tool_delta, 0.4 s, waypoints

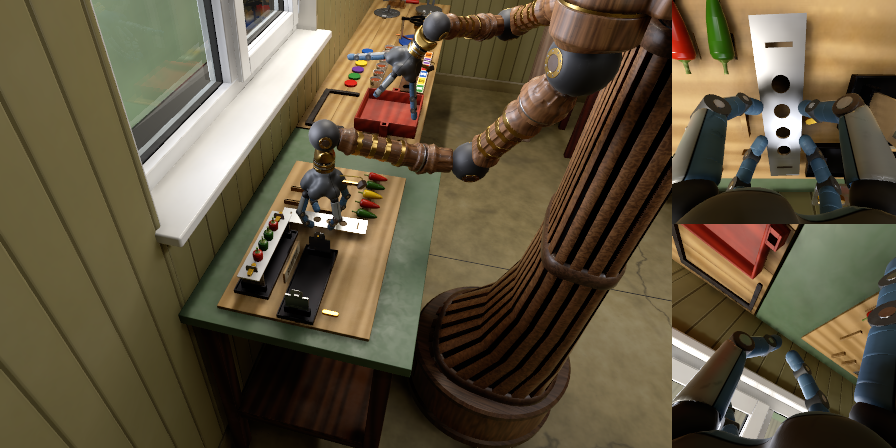R 165 728 1482, -52 83 20, -40 -3 -92, 16, tips 0 -18 179, 146 0 157, 0 18 179, -146 0 157. L -17 929 1055, 0 100 0, 52 0 -85, 68, tips 0 41 179, 48 -5 179, 4 -47 179, -44 4 178. Camera 981, 1 67 74, 100 -2 0

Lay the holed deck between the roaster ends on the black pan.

R500499499500500500499t500500500i500500500m500500500r500500500 L492509402500500490485t500490496i484506495m496515496r514497495
